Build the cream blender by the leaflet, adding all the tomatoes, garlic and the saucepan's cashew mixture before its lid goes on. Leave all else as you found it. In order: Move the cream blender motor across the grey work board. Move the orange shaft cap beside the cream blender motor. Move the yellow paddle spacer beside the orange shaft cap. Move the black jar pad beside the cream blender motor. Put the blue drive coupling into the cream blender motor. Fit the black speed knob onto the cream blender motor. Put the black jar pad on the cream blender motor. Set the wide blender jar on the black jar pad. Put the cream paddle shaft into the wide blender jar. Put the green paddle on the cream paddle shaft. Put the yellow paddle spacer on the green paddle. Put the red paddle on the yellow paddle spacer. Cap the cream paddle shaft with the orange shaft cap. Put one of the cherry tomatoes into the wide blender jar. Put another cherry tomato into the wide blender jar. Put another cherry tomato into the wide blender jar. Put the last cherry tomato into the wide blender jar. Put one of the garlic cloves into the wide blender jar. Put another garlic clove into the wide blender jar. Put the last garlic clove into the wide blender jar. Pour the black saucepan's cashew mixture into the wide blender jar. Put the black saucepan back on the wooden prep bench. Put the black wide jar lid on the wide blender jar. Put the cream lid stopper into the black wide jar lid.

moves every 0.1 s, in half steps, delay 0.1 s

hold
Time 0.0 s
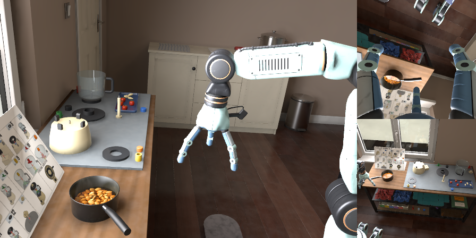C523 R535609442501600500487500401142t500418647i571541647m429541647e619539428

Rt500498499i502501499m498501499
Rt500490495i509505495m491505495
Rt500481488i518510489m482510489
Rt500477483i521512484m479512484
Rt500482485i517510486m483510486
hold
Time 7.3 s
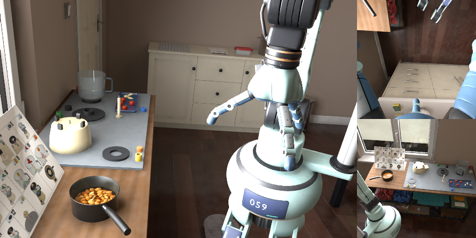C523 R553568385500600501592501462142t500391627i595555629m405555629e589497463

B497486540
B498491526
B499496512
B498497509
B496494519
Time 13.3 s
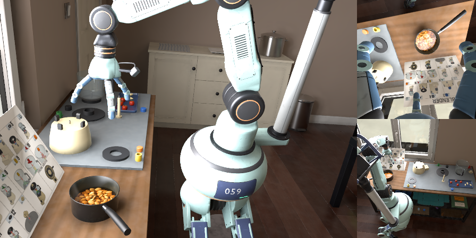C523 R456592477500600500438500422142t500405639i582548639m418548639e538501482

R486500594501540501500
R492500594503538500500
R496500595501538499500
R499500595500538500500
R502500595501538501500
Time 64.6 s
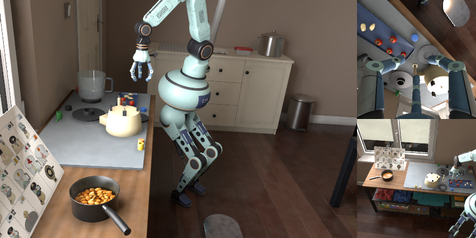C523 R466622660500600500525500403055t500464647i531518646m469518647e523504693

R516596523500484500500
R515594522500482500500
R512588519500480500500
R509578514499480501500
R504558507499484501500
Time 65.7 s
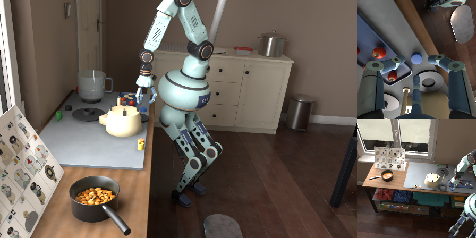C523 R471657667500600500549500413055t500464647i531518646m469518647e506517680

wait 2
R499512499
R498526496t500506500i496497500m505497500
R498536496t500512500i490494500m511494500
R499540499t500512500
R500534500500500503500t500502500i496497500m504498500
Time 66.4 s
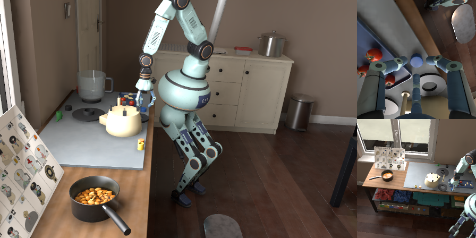C523 R470663666500600500549500413041t500472647i525515647m475514647e504520678

R500526500t500504499i495497499m506497498
R500514500t500503500i497498500m503498500
R500504500t500505499i496498499m505497499
Rt500507497i492495496m509495496
Rt500510495i487493493m513492493
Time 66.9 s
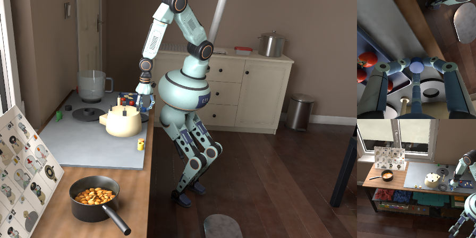C523 R470667666499600500549500413031t500477647i521512646m480511647e501524675

Ri488493494
Rm512493494
R500498500
R500484500t500509497m512494495
R498466496
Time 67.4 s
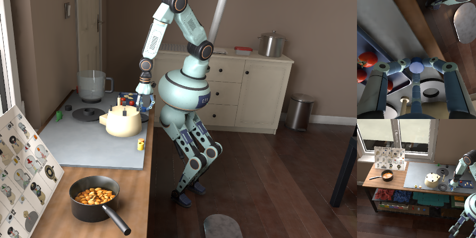C523 R470667666499600500549500413028t500478646i519512645m481510646e501524675

R495446482
R492432465
R487428444
R480432427
R474442416500500497500
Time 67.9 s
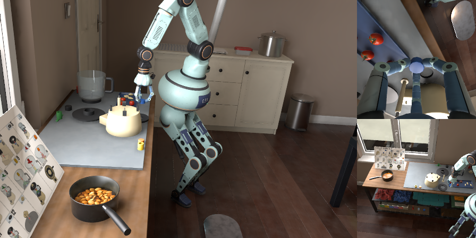C523 R468651657499600500549501413028t500477646i520512645m481511646e509516679

R474450413
R475454409
R475458406
R474462405
R474464408
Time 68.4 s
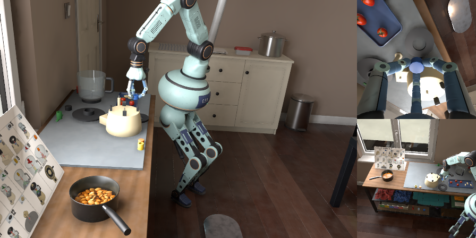C523 R461638633500600501549501413028t500477646i520512645m481511646e512518675

R474462405
R474464408
R476468415
R479476426i490493495m512494494
R485490445
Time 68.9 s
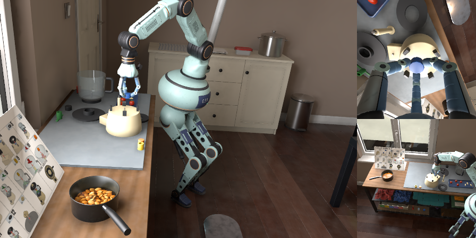C523 R454628609500600501549501413028t500477646i520512645m481511646e508527666

R492506468
R497508486
R498502496
hold
hold
hold
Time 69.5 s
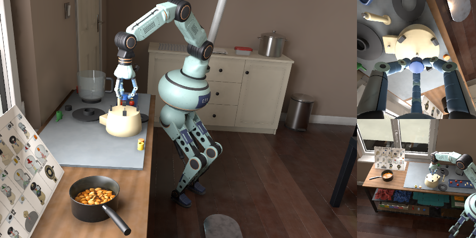C523 R453628602500600500549501413028t500477646i520511645m482511645e506533662

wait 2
R500514500
R500528500
R501538499
R501540499
R501534499
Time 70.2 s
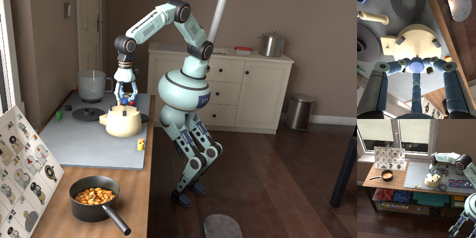C523 R453632603500600500549501413028t500477646i520511645m482511645e505535661

R500526500
R501522501
R500518500
R500512500
hold
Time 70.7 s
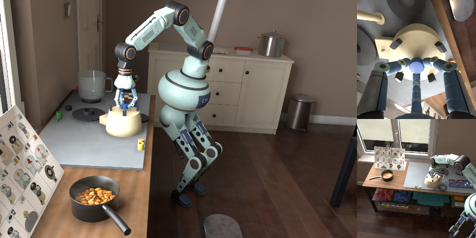C523 R453640602500600500549500413028t500477646i520511645m482511645e504537659

hold
R500510500t500513494i486493494m513493494
R500514500t500520490i478488488m521488488
R501518499t500522488i475486485m524486485
R501522499500500500500t500521489i475485485
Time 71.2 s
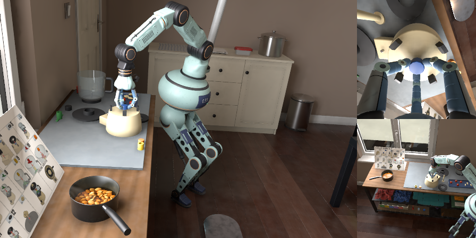C523 R453641602500600500549500413027t500478645i520511645m483510644e504538659

R500522500
R500522500t500520490
hold
hold
R500524500t500522489i472484483m526485483
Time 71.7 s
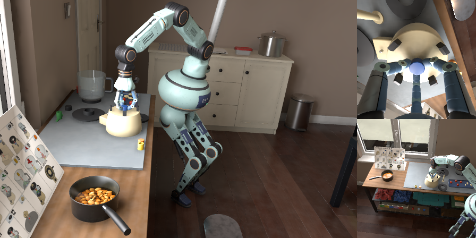C523 R453643602499600500549500413025t500479645i519511644m483510644e504538659

R500528500t500524487i470483480m528484480
hold
Rm528484481
hold
hold
R500530500
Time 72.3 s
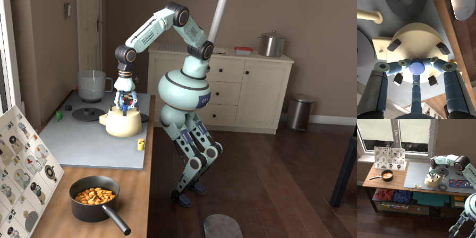C523 R453643602499600499549500413025t500479644i519511644m484509643e504539659

R500534500
hold
R501524501
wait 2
R501506501t500512495i484490492m516491492
R501492501t500501500i499500500m501500500
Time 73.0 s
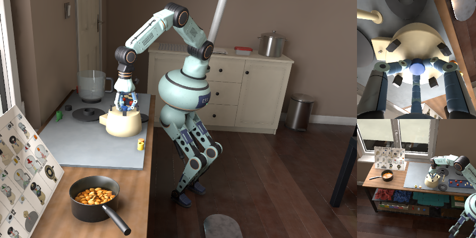C523 R453644602499600500549500413025t500480644i519512644m483509643e503539658

R500490500t500498500i502501500m499501500
Rt500496500i503501500m497501500
Rt500491500i507503500m492504500
Rt500488501i510504501m490506501
Rt500491501i508503501m491506501
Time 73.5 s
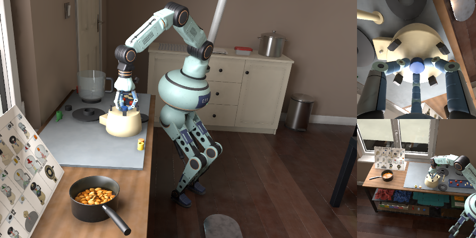C523 R453643602500600500549500413035t500475645i523514645m479512645e504538659

Rt500495501i504502501
R500496500t500497501i503502501m496503501
R500484500t500497501
R499470501500504500500
R489464509497512500500
